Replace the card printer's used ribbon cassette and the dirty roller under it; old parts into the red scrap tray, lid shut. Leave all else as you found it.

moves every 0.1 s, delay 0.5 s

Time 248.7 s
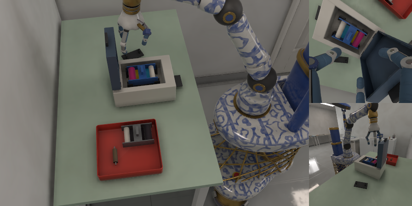C555 R473713469488599496402488485087t500448647i544526646m456525647e557677463

R503494500499500508500
R478495497499500509500
R460494494499500509500
R450496492499500508500
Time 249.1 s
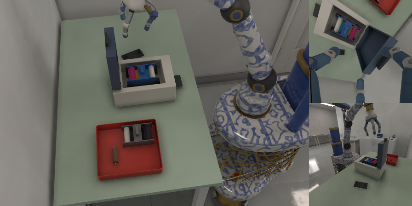C555 R478695469474596495405473486091t500446647i546527646m453527647e567672462

R447497492499500509500
R448497491498500511500
R449498491498500514500
R454499492498501516500
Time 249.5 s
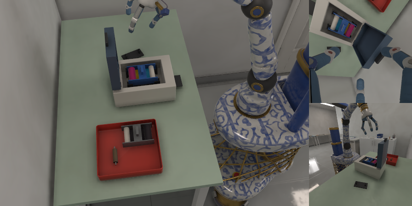C555 R479691469460592493409460487091t500446647i546527646m453527647e577667459

R460500494498501517500
R463504494498500513500
R465509495499500509500
R477516496
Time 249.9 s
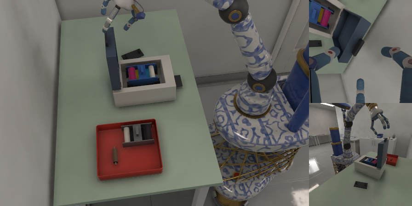C555 R454690466447584491417446488091t500446647i546527646m453527647e557677462

R495519499e508495506
R512514502
R525507504500500500500
R540502505500500496500
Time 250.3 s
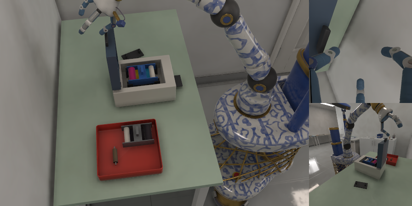C555 R438690463432572490428431490091t500446647i546527646m453527647e554679462

R549502508501500492500
R551506508501500490500
R551510508502500489500t500498500
R549516507502499488500t500498500
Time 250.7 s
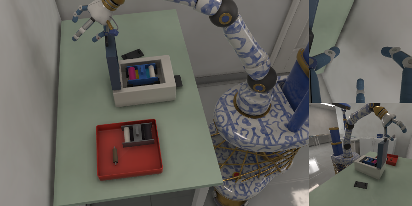C555 R434697463429570490431428490091t500446647i546527646m453527647e556677464

R546522507501499488500
R543528507501500488500
R540532507502500487500
R536536505502500487500
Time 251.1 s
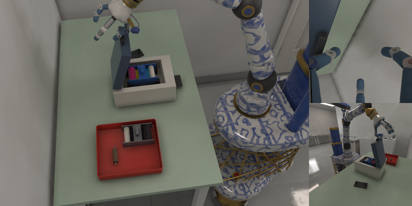C555 R454699466435576491425435490091t500447647i546527646m453527647e574669462

R532540505502500488500
R527543504502500488500
R522544503502500488500t500500499
R517540503501500491500t500501500
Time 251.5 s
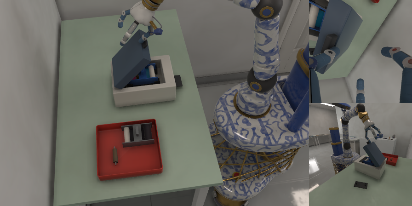C555 R475709469448585493415448488091t500446647i546527646m453527647e586665456

R512531502501500494500t500501500
R507522501t500500501
R504517501500500498500t500499500
R502512501
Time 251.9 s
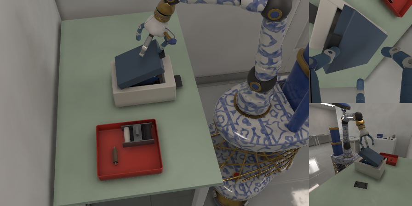C555 R490727471464593495408464487091t500446647i546527646m453527647e591664453

R501511500
R501511500
R500511500t500496501
Rt500494501
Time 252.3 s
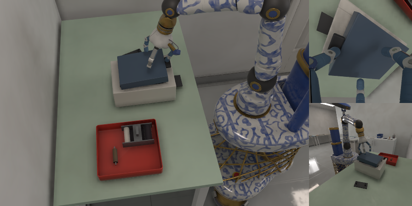C555 R496742471474596496405473487091t500447647i546527646m453527647e589664454

hold
Rt500493501
Rt500492501
R499504500t500491501
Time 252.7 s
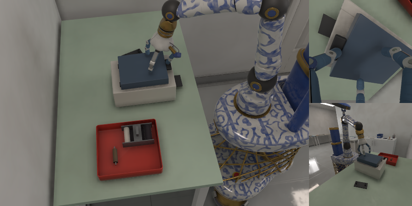C555 R497745471476597497404475487089t500450646i546527646m453527647e589664454

R499497500t500484501i506503500m495503500
R500488500t500476500i510506500m490506500
R505472501t500476498i511506500m489507500
R511460502t500494500
R516458502t500505501
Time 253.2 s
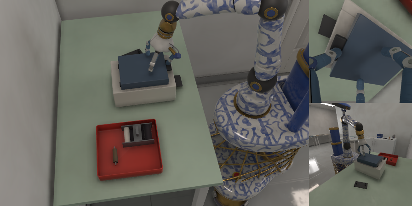C555 R497746471476597497404476487089t500450646i546527646m453527647e588664455

R519461503t500508501
R516470503t500505500
R510481502
R505491501
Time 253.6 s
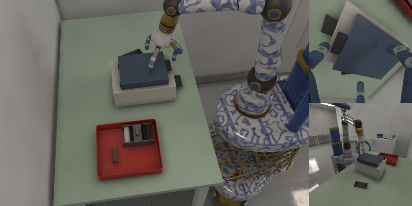C555 R499735472474597496404474487122t500424646i557533646m443533647e593663451

hold
hold
hold
hold
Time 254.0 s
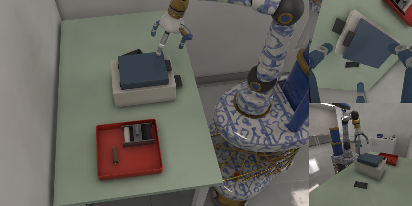C555 R506722473474596496404474487118t500433647i558533646m442534647e599663447

hold
hold
hold
hold
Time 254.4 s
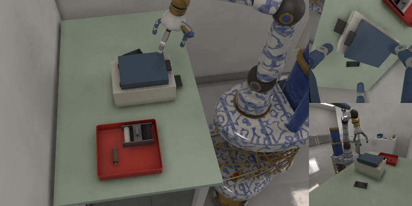C555 R507721473474597496404474487118t500433647i558533646m442534647e599663447

hold
hold
hold
hold
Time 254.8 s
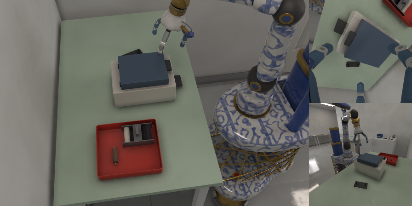C555 R507721473474597496404474487118t500433647i558533646m442534647e599663447

hold
hold
hold
hold
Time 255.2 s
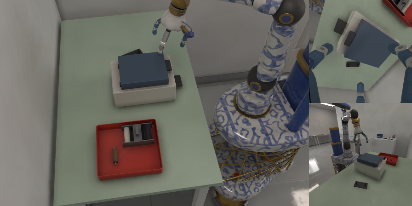C555 R507721473474597496404474487118t500433647i558533646m442534647e599663447

done
